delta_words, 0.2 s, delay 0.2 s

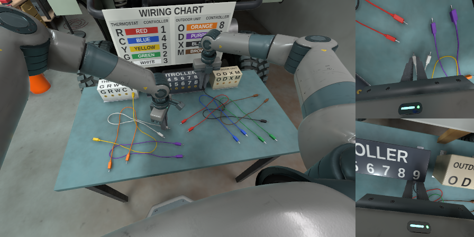R 140 581 636, 0 100 3, 99 0 16, 11. L -66 614 388, 0 100 0, -29 0 -96, 11. Base. Camera 629, 0 82 58, 100 0 0

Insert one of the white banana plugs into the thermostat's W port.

R left 1 tipaway 0 open 11 L left 1 up 33 away 1 cw 1 close 11
